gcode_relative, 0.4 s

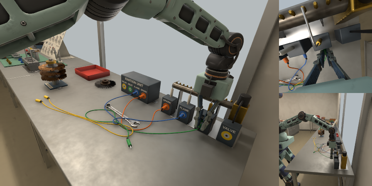R 664 -170 58, -2 0 -100, 0 -100 0, 10. Base. Camera 182 -295 390, 66 60 -45, 69 -72 5

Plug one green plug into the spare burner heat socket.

G91 G1 X20.9 Y0.9 Z1.4 A0.2 B-1.8 C-0.2 S0.4
M100 (base) -0.3 0.0 0.0
